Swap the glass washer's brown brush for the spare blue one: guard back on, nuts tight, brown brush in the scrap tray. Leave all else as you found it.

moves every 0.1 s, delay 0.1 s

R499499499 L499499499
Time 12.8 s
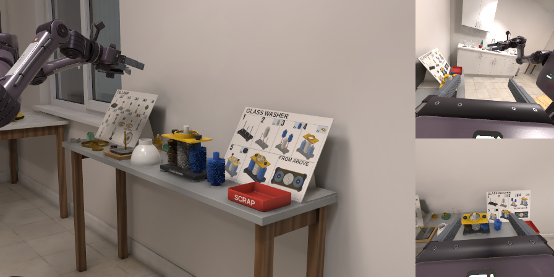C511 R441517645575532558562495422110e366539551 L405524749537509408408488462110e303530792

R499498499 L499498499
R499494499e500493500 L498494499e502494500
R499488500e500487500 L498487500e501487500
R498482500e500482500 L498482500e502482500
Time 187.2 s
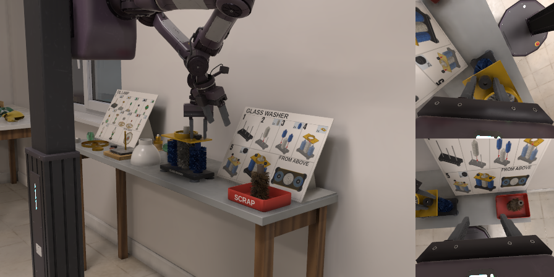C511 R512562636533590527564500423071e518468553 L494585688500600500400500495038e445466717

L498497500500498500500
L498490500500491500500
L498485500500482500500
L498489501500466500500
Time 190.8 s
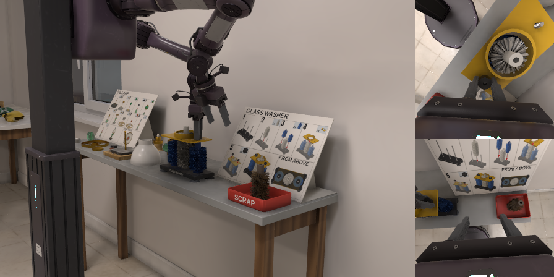C511 R512562636533590527564500423071e518468553 L493585688500600500528500596028e436488724

L499499499499544500500
L499499499499550500500
L499499499500551500500e506484498
L499499499500552500500
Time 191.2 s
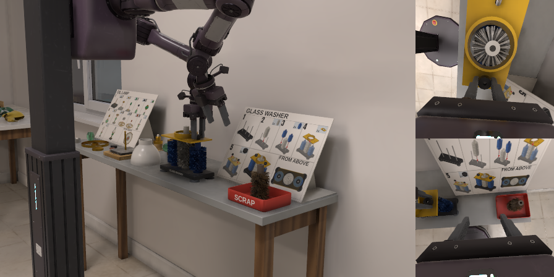C511 R512562636533590527564500423071e518468553 L493585688500600500585500553028e438482724

L499499499500552500500
L499499499500552500500e509482494
L499499499500551500500
L499499499500551500500
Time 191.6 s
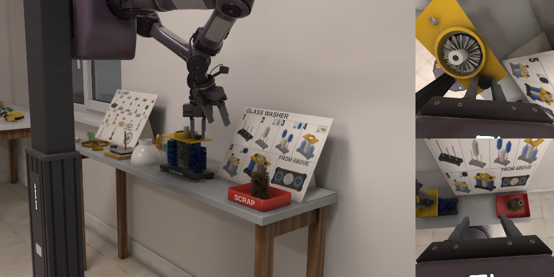C511 R512562636533590527564500423071e518469553 L493585688500600500597500476028e441475722

L499499499500552500500
L499499499500552500500
L499499499500552500500e509484489
L499499499500551500500e506487490
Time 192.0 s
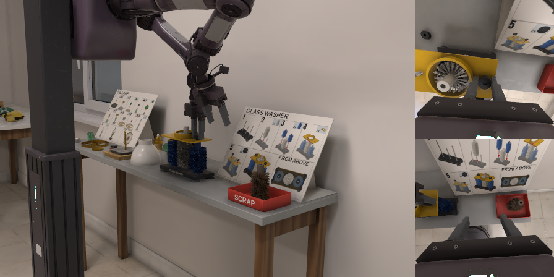C511 R512562636533590527564500423071e518468553 L493585688500600500550500413028e444468719

L499499499500551500500e503498496
L499499499500552500500e502501498
L499499499500552500500e503500497
L499499499500551500500e500502498
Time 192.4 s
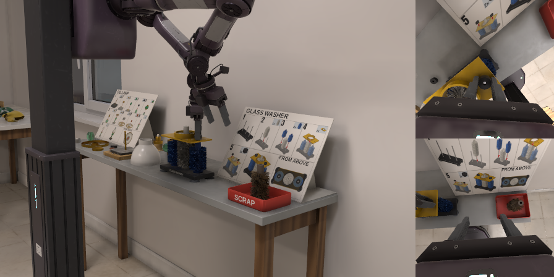C511 R512562636533590527564500423071e518468553 L493585688500600500473500404028e445466718

L499499499500551500500e501503499
L499499500500552500500e501501498
L499499500500553500500e501501498
L499499500500553500500e501501498
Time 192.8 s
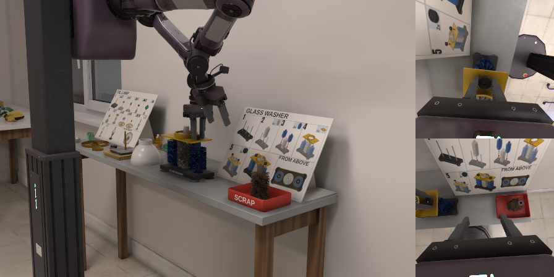C511 R512562636533590527564500423071e518468553 L493585688500600500413500451029e445466718

L499499500500549500500e499502499
L499499501500530500500
hold
hold
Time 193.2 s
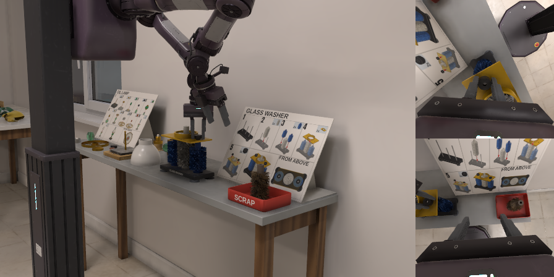C511 R512562636533590527564500423071e518469553 L493585688500600500400500495028e445466718

L499499501500500499510
hold
hold
hold
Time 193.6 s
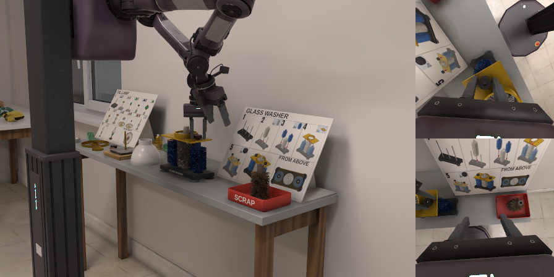C511 R512562636533590527564500423071e518469553 L493585688500600500400500495038e444466718

hold
L499494500500495500500
L499485500500487500500
L498485500500475500500
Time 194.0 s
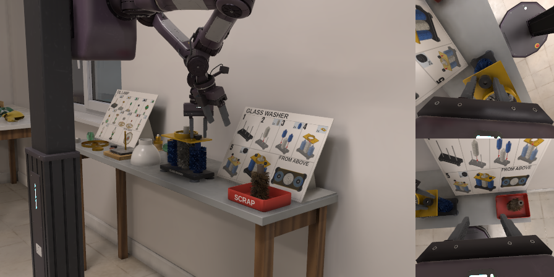C511 R512562636533590527564500423071e518469553 L494582688500600500401500486038e444465719

L498493500500463500500
L498499500500457500500
L499500500500455500500
L499500500500454500500
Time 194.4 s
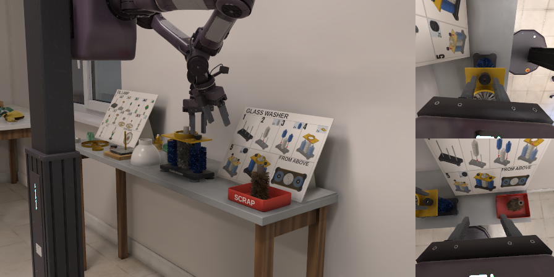C511 R512562636533590527564500423071e518469553 L493580688500600500428500430038e441470722

L498500500500454500500
L498505500500461500500
L498513501500473500500
L498513500500485500500
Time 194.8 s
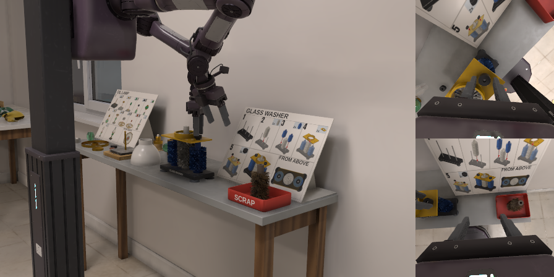C511 R512562636533590527564500423071e518469553 L493583688500600500479500402038e439477724

L499506499
hold
L498499501500500499481
hold
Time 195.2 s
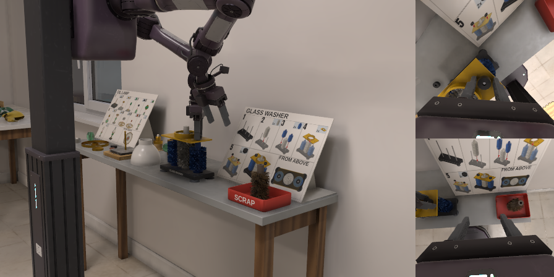C511 R512562636533590527564500423071e518469553 L493585688500600500483500401038e439479723

hold
hold
hold
hold
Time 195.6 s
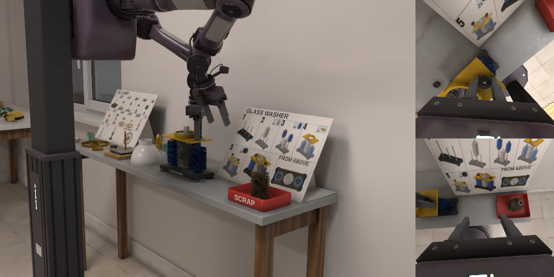C511 R512562636533590527564500423071e518469553 L493585688500600500484500401028e439479724

hold
L499499500500512500500
L499499500500530500500
L499499500500543500500
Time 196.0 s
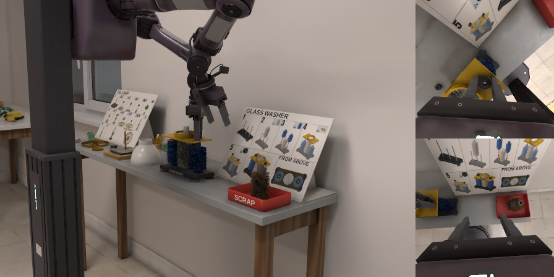C511 R512562636533590527564500423071e518469553 L493585688500600500465500407029e440477723

L498499500500546500500
L498499500500546500500
L499499500500545500500
L499499500500545499500
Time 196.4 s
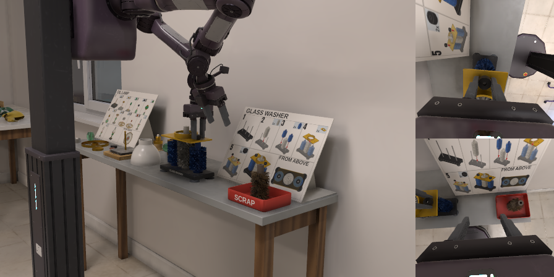C511 R512562636533590527564500423071e518469553 L493585688499600500414499450028e443471720

L499499501500546499500
L499499501500534500500
L499499500500516500500
L499499501
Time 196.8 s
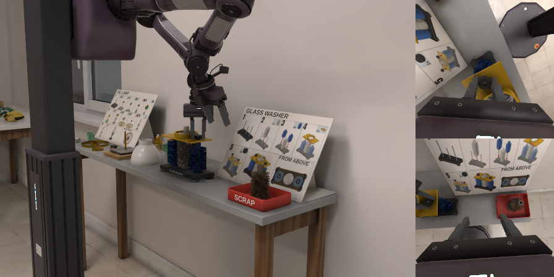C511 R512562636533590527564500423071e518469553 L493585688500600500400500494028e444467718

hold
L499499501500500500510
hold
hold
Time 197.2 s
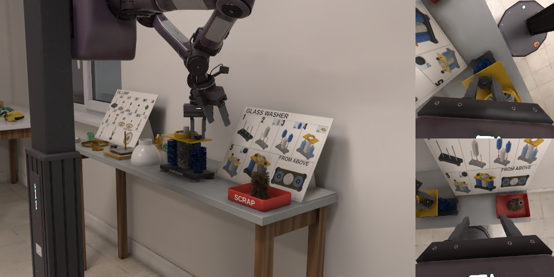C511 R512562636533590527564500423071e518469553 L493585688500600500400500495028e444467718

hold
hold
hold
hold
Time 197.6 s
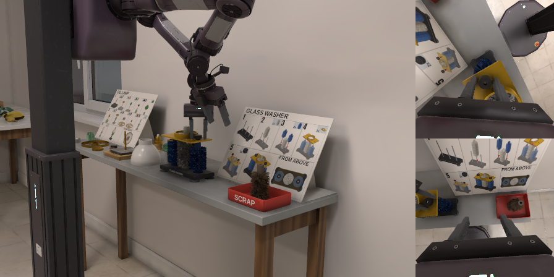C511 R512562636533590527564500423071e518469553 L493585688499600500400499495038e444467718

L498494499500495499500
L499485500500488499500
L499485501500476500500
L498493499500463500500
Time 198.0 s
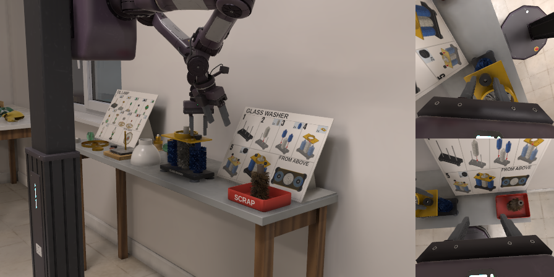C511 R512562636533590527564500423071e518469553 L494580688500600500403500475038e443466721

L498499500500456500500
L499500500500454500500
L498500500500454500500
L498500500500454500500
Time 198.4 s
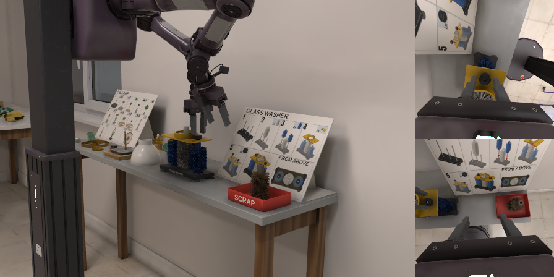C511 R512562636533590527564500423071e518469553 L493580688500600500442500418038e440472723

L499505500500462500500
L499513500500474500500
L498513500500485500500
hold
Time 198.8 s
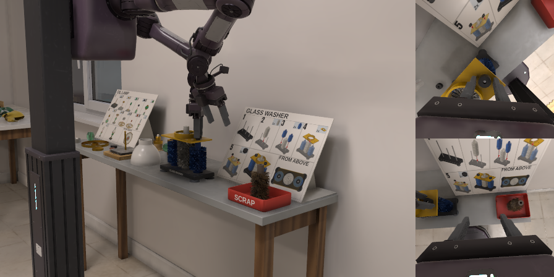C511 R512562636533590527564500423071e518469553 L493585688500600500482500402038e439479723

L499500500
L498499500500500500480
hold
hold
